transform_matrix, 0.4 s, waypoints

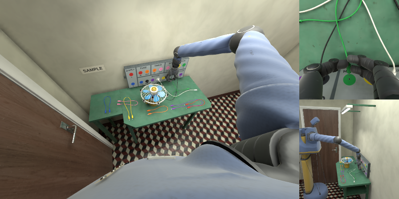R 920 -443 74, 12 0 -99, 3 100 1, 0, tips 0 -14 159, 15 4 160, -15 14 162. Base. Head -12 53. Camera 132 -24 851, 59 -13 -80, -22 -98 0
matrix: -0.992 0.030 0.121 0.920 0.030 1.000 0.002 -0.443 -0.121 0.006 -0.993 0.074; gripper: 0.000; thumb: 0.000 -0.014 0.159; index: 0.015 0.004 0.160; middle: -0.015 0.014 0.162
base: 0.000 0.000 0.000
head: -0.218 0.918

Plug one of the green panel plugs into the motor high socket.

matrix: -0.988 0.070 0.136 0.934 0.070 0.998 0.001 -0.441 -0.135 0.010 -0.991 0.073; thumb: 0.000 -0.004 0.153; index: 0.015 -0.004 0.155; middle: -0.015 0.002 0.156
head: -0.210 0.914
